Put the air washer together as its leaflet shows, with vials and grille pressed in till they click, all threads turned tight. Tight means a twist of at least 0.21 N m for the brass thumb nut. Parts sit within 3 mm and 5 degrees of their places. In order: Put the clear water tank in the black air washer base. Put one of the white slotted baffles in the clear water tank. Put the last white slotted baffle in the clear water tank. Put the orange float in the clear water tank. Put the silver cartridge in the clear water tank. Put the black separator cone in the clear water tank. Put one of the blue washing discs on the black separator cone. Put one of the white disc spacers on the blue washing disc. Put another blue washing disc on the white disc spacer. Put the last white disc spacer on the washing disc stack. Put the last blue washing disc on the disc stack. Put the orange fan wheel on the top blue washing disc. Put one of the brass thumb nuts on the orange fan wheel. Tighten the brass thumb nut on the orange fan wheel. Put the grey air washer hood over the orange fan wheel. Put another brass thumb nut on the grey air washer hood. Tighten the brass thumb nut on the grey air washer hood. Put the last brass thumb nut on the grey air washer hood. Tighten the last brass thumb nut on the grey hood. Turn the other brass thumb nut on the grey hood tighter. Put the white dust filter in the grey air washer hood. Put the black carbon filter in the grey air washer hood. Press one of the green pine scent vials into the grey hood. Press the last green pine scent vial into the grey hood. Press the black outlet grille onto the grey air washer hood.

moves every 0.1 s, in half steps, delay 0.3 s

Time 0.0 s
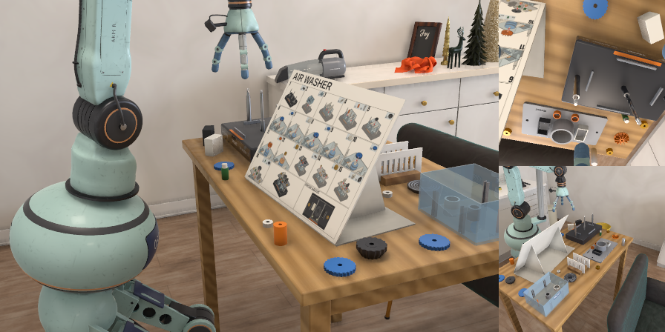C519 R496553601500600500494500600142t500418647i571541647m429541647e433475543

hold
R500496500
R500482500e498484501
R500466500e497466502
R500456500e497458502
R500448500e496460501
R500452500e498460501
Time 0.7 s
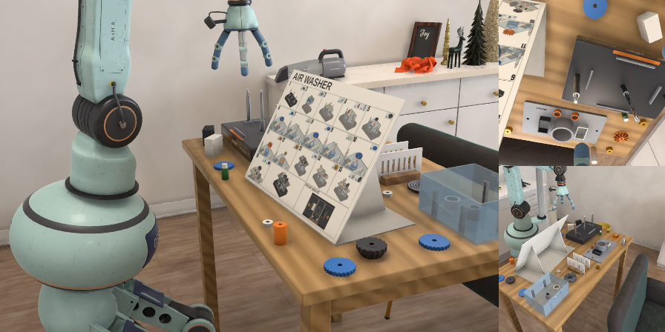C519 R495550601500600500494500600142t500418647i571541647m429541647e432474543

R500456500e498458501
R503460500e500460503
R503458500e498460501
R500460500e498458501
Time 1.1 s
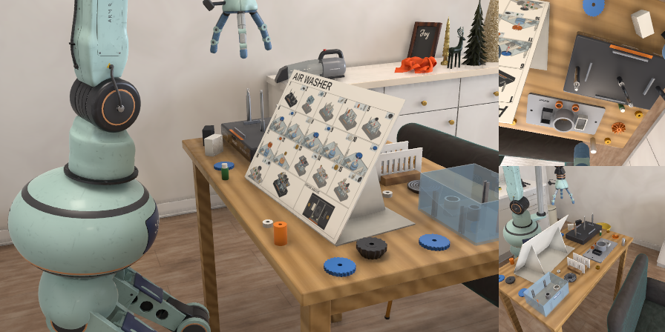C519 R495539601500600500494500600142t500418647i571541647m429541647e432465543

R500464500e498456501
R500472500e500456503
Re501472502
hold
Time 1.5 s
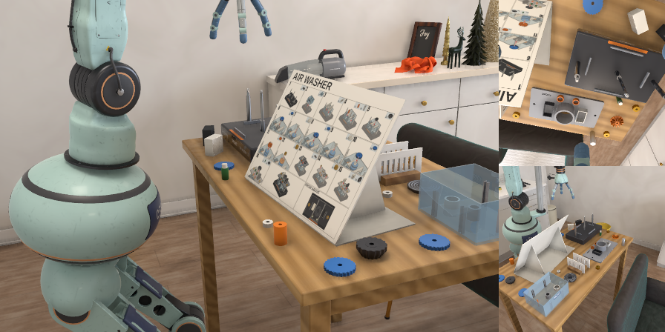C519 R496530601500600500494500600142t500418647i571541647m429541647e432456543

hold
hold
hold
hold
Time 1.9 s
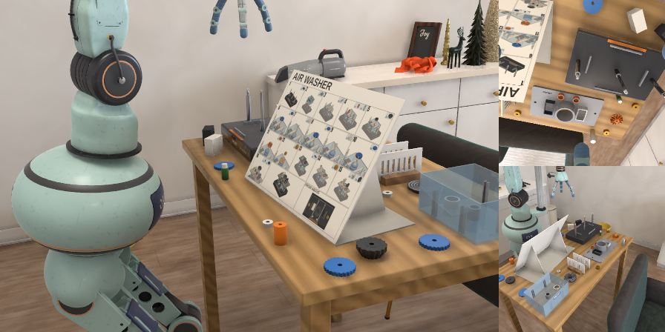C519 R496528601500600500494500600142t500418647i571541647m429541647e432450544

B506501508
B516502524
B529504542
B538505554
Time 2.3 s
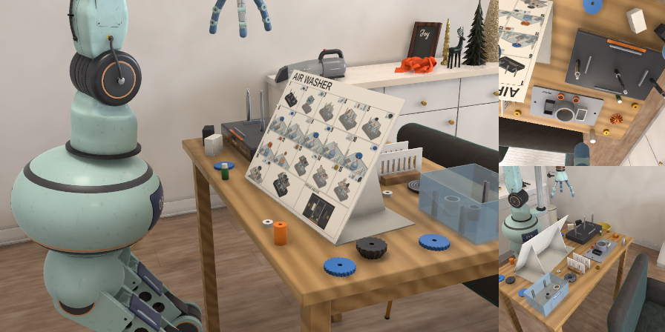C519 R496528601500600500494500600142t500418647i571541647m429541647e432450544

B542506560
B538506556
B531505547
B520503530
